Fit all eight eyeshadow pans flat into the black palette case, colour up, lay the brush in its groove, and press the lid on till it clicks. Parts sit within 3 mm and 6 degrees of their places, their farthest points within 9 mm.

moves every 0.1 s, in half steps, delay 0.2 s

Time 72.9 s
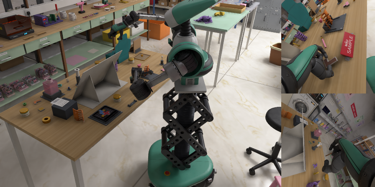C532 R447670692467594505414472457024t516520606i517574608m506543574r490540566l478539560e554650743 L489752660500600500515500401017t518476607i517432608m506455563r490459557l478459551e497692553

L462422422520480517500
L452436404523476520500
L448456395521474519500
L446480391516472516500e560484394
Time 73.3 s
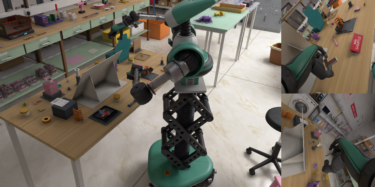C532 R447670691467594505414472457024t516520606i517574608m506543574r490540566l478539560e554650743 L482735648489599512525515404017t518476607i517432608m506455563r490458556l478458551e499688537

L443496392509472512500
L442502394505472508500
L442502394501472503500
L444500395497472501500
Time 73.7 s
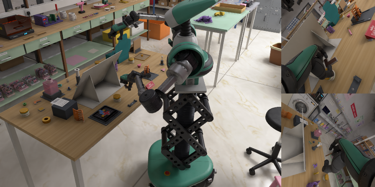C532 R447670691467594505414472457024t516520606i517574608m506543574r490540566l478539560e554650743 L469731625475595519541528413017t518476607i517432608m506455563r490458556l478458551e511685515

L441500395497472501500
L441500395498470499500
L441502395498472496500
L441502395494472490500
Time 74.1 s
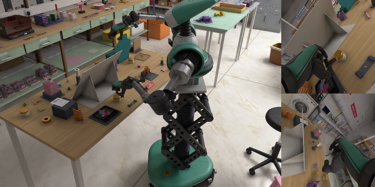C532 R447670691467594505414472457024t516520606i517574608m506543574r490540566l478539560e554650743 L457731602471595512558528423017t518476607i517432608m506455563r490458556l478458551e521679503

L438506396492472482500
L439520403493474473500e490472497
L445536412495476469500
L456548432496482472500
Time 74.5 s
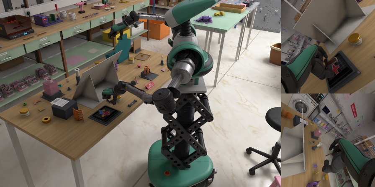C532 R447670691467594506414472457024t516520606i517574608m506543574r490540566l478539560e554650743 L445732579479598504575519436017t518476607i517432608m506455563r490458556l478458551e526673498

L472556453495488476500
L485542477497494485500
L495526492500496493500
L499514497
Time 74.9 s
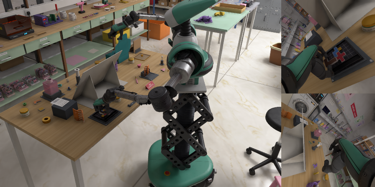C532 R447670691467594506414472457024t516520606i517574608m506543574r490540566l478539560e554649743 L437743566498600500584501446017t518476607i517432608m506455563r490458556l478458551e521672500

Lt499493497r500499500
L500502500
hold
hold
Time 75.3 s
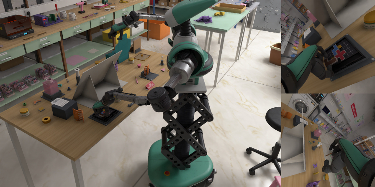C532 R447670691467594506414472457024t516520606i517574608m506543574r490540566l478539560e554649743 L437745566500600500585500447017t517476607i517432608m506455563r490457556l478458551e520673501

hold
L502500501498502499500
L501504503
L499508506498504496500
L499512506
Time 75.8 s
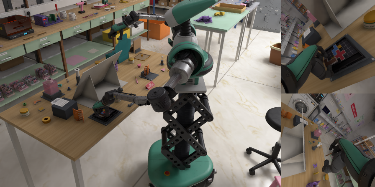C532 R447670691467594506414472457024t516520606i517574608m506543574r490540566l478539560e554649743 L437746566500600500584500446017t517476607i517432608m506455563r490457556l478458550e520674502

L501510503498502499500
L502510501
L502510501
L502512501
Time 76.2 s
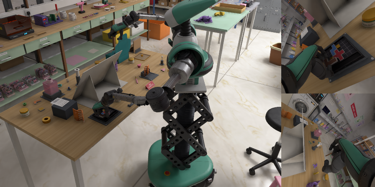C532 R447670691467594506414472457024t516520606i517574608m506543574r490540566l478539560e554649743 L437748567502600498583497444017t517476607i517432608m506455563r490457556l478458550e519675503

L500512500
L500512500
L500512500
L500510500
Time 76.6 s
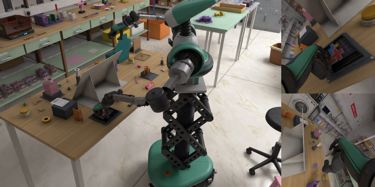C532 R447670691467594506414472457024t516520606i517574608m506543574r490540566l478539560e554649743 L437750567502600498583497444017t517476607i517432608m506455563r490457556l478458550e519676503

L500498500
L500498500
hold
hold
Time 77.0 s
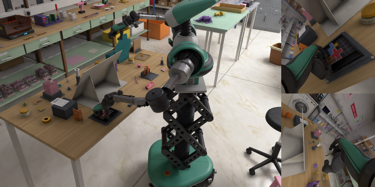C532 R447670691467594506414472457024t516520606i517574608m506543574r490540566l478539560e554649743 L437751567502600498583497444017t517476607i517432608m506455563r490457556l478458550e518676504

hold
hold
Lt500495498i502507497
Lt500498499i501503499
Lt500501500i500499500
